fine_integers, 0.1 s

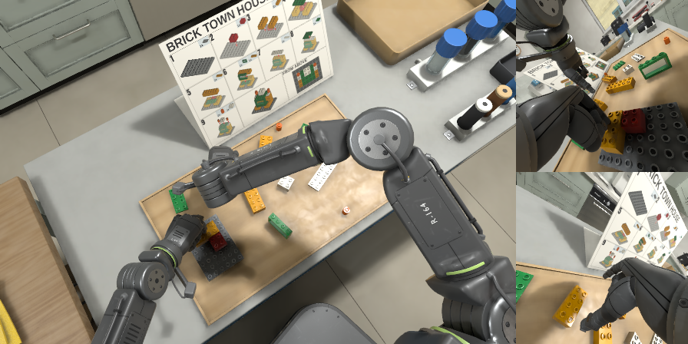R 608 -153 928, 0 0 -100, 68 -73 0, 53, tips 13 -6 104, 12 84 105, 5 37 62, -8 33 55, -18 32 49. L 541 -29 903, 2 -32 -95, -32 89 -31, 0, tips 17 -37 67, 15 -40 104, 5 -37 62, -8 -34 55, -19 -32 50. Base. Camera 323 29 1733, 25 -28 -93, -73 -68 1
60825,-15340,92836,-29226,-11515,-20,5335,1256,-557,10425,1233,8391,10502,535,3684,6231,-804,3340,5544,-1794,3234,4949,54094,-2912,90324,5099,-30271,5031,0,1732,-3679,6749,1485,-3986,10420,500,-3661,6234,-802,-3377,5535,-1901,-3244,4975,0,0,0

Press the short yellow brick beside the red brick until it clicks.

60834,-15318,92827,-29222,-11541,-18,5286,1213,-489,10409,1238,8386,10505,536,3685,6242,-806,3340,5549,-1778,3235,4960,54135,-2825,89111,5101,-30269,5031,0,1728,-3686,6751,1434,-3934,10440,499,-3660,6225,-800,-3378,5526,-1899,-3245,4967,-1,-7,2
